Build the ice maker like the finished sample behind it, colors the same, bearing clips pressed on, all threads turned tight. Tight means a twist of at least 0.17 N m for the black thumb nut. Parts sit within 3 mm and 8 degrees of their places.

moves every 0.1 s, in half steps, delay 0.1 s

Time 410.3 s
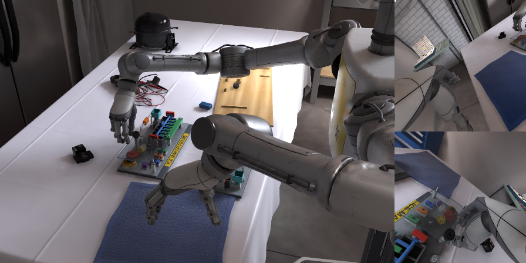C534 R445706553500600501469501405029t515528634i525573635m507574636r489544571e535660594 L495660412500600500599500484104t509510633i525388635m506387635r489387631e572593339

R533500510
R536498498
R530498483
R521498474t501505499
R515498476
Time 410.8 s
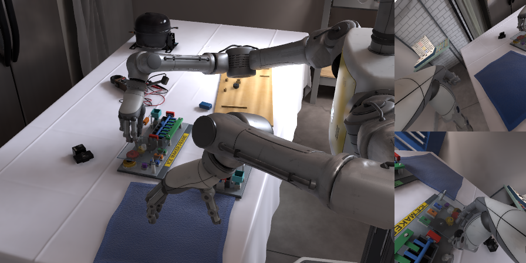C534 R452706553500600501469501405035t514522635i525573635m507574636r489544571e540663600 L495660412500600500599500484104t509510633i525388635m506387635r489387631e572593339

R516498484t502509499
R530498519t502510499
R543498561t502509499e543498549
R531498564t500501500
R504498533t500497500
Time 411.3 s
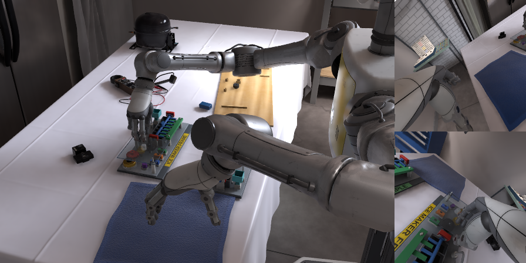C534 R459706558500600501469501405026t515531634i525573635m507574636r489544571e546664605 L495660412500600500599500484104t509510633i525388635m506387635r489387631e572593339

R482498500
R473500487
R456498495m499501500
R440498515
R449498528m498497499
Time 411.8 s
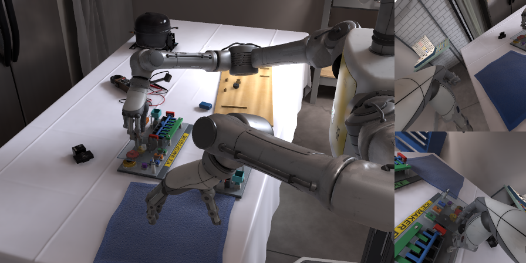C534 R452706559500600500470500405031t515528634i525573635m508577636r489544571e542662603 L495660412500600500599500484104t509510633i525388635m506387635r489387631e572593339

R472498533
R487498529
R490498519i499494499
R489498477i499493499m501500500
R490498428
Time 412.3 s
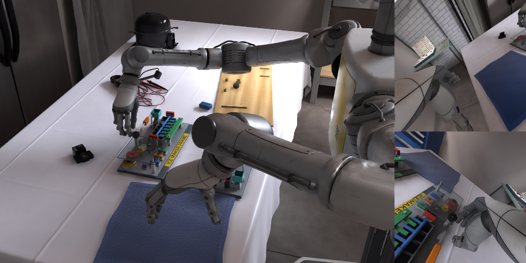C534 R445706564500600500469500405030t515528634i525574635m506574635r489544571e536658598 L495660412500600500599500484104t509510633i525388635m506387635r489387631e572593339

R500498430i501500500
R514496465i501502500
R524498503
R528500515
R533500510
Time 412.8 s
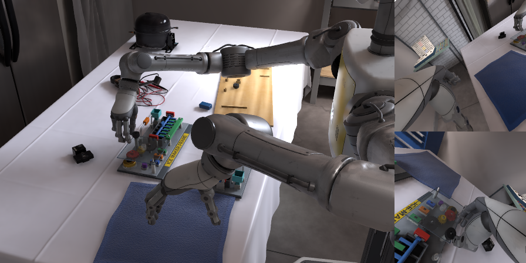C534 R446706554500600501469501405030t515527634i526573635m507574635r489544571e535660596 L495660412500600500599500484104t509510633i525388635m506387635r489387631e572593339

R536498498
R530498483
R521498474t501504500
R517498476t501506500
R516498482t501509499
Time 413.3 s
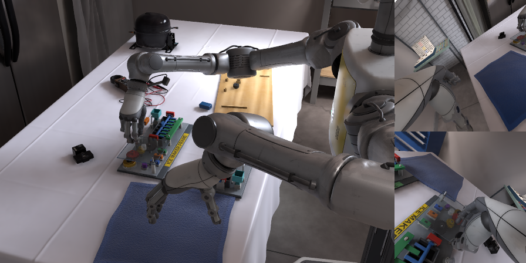C534 R453706552500600501469501405036t514521635i526574635m507574635r489544571e540663600 L495660412500600500599500484104t509510633i525388635m506387635r489387631e572593339

R511498489t502510499
Rt501508499
Rt500501500
Rt500497500
hold
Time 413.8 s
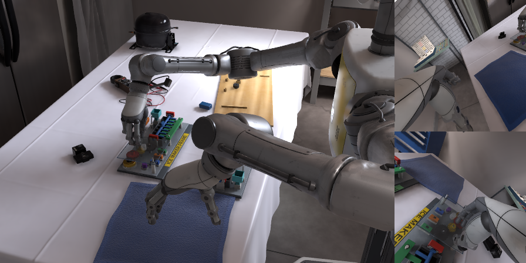C534 R454706550500600500469500405027t515531634i526574635m507574635r489544571e541664601 L495660412500600500599500484104t509510633i525388635m506387635r489387631e572593339

hold
hold
R502498502
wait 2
R526498541
R542498571e543496551
R529500562
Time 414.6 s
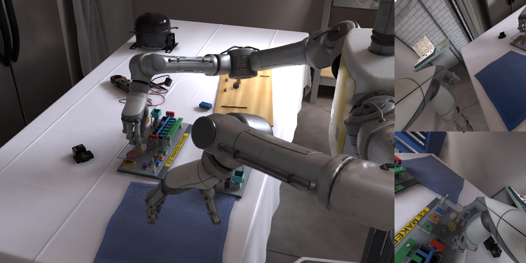C534 R455706552500600501470501405030t515528634i526574635m507574635r489544571e543664603 L495660412500600500599500484104t509510633i525388635m506387635r489387631e572593339

R501500524
R480498496
R471498487
R452498499
R438498517
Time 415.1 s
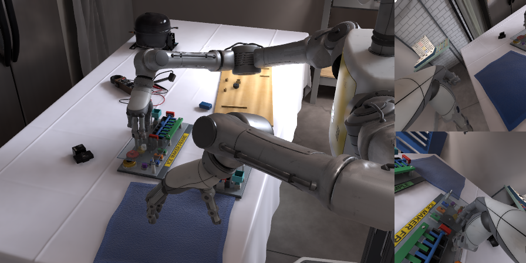C534 R456706559500600500470500405031t515528634i526574635m508575636r489544571e544663605 L495660412500600500599500484104t509510633i525388635m506387635r489387631e572593339

R452498529m498495499
R474498533
R487498529i498495500m500499500
R488498513i498493499
R490498467i499493499
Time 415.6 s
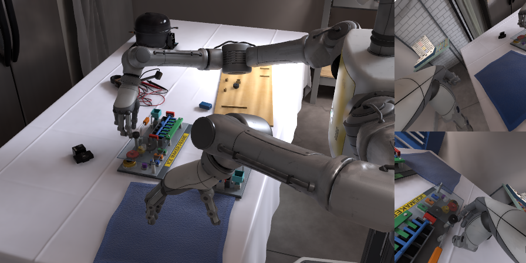C534 R446706564500600500469500405031t515528634i526578636m506573635r489544571e536658598 L495660412500600500599500484104t509510633i525388635m506387635r489387631e572593339

R492498425i500498500
R503498434i501501500
R515498472
R525500507
R530500517
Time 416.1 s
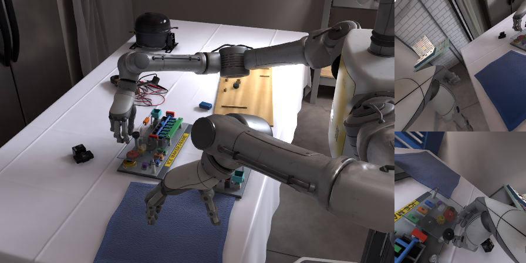C534 R445706553500600501469501405029t515528634i526573635m507573635r489544571e535660595 L495660412500600500599500484104t509510633i525388635m506387635r489387631e572593339

R535498508
R535498496
R528498481
R519498474t501505500
R517498476
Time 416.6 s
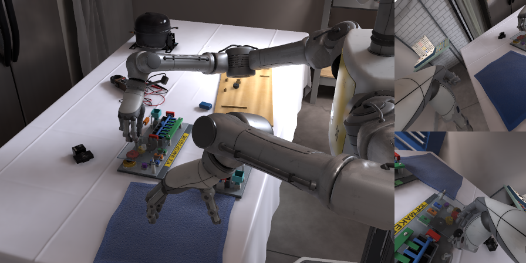C534 R452706554500600501469501405034t514523635i526573635m507573635r489544571e540663600 L495660412500600500599500484104t509510633i525388635m506387635r489387631e572593339

R519498490t501509499
R533498530t502510499e527498531
R543498565t501505499
R526498559t500499500
R499500526t499497500
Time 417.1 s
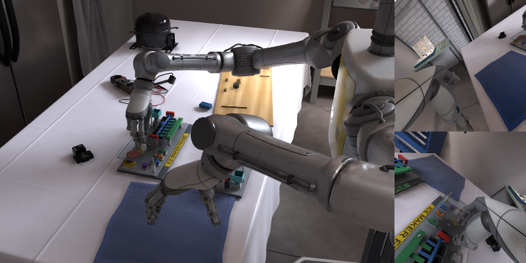C534 R458706557500600501469501405026t515531634i526573635m507573635r489544571e546664606 L495660412500600500599500484104t509510633i525388635m506387635r489387631e572593339

R480498496
R471498487
R452498499t500499500m499502500
R435498519
R450500531m498496499
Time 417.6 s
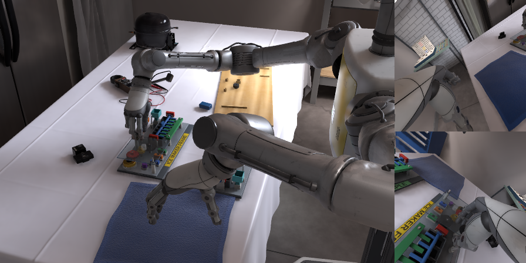C534 R453706559500600500470500405031t515528634i526573635m508578636r489544571e542662603 L495660412500600500599500484104t509510633i525388635m506387635r489387631e572593339

R474498533
R489498529i498495499
R490498513i498493499
R490498465i499493499
R490498424i500498500
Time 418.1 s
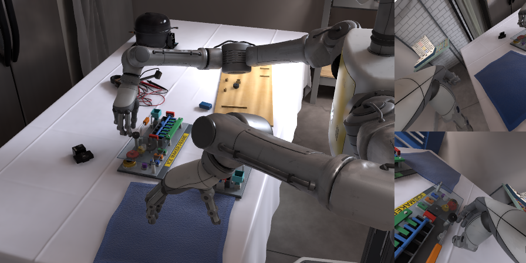C534 R445706565500600500469500405030t515528634i525574635m506574635r489544571e536658598 L495660412500600500599500484104t509510633i525388635m506387635r489387631e572593339

R501498434i501501500m501500500
R515498474
R525498507
R530498517
R535498508
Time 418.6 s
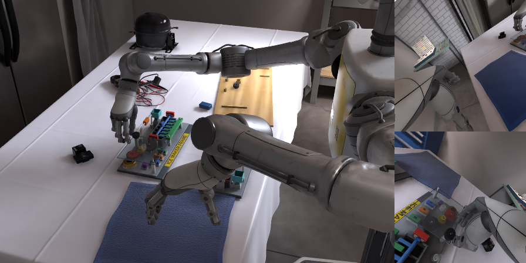C534 R446706554500600501469501405030t515527634i526573635m507574635r489544571e536660596 L495660412500600500599500484104t509510633i525388635m506387635r489387631e572593339

R534498500
R520500504t500503500
R504502517
R498500518t501504500
Rt500501500
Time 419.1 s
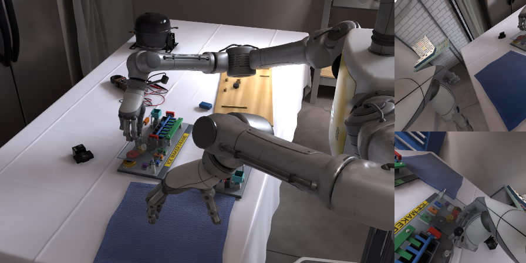C534 R451706556500600500470500405030t515527634i526573635m507574635r489544571e540662601 L495660412500600500599500484104t509510633i525388635m506387635r489387631e572593339

hold
Rt500499500
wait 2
Rt500502500m500498500
Rt501505500i500497501m500495500
Rt501505500
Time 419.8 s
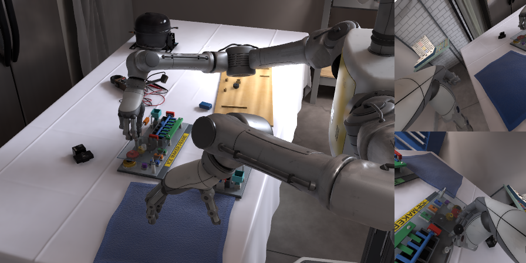C534 R451706557500600500469500405028t515529634i526573635m507573635r489544571e540662601 L495660412500600500599500484104t509510633i525388635m506387635r489387631e572593339

Rt501505500i500496500m500495500
Rt501504500i500494500m500495500
Rt500499500i500494500m500499500
Rt500499500i500497500
Rt501511497i499496498m499494497r500500499
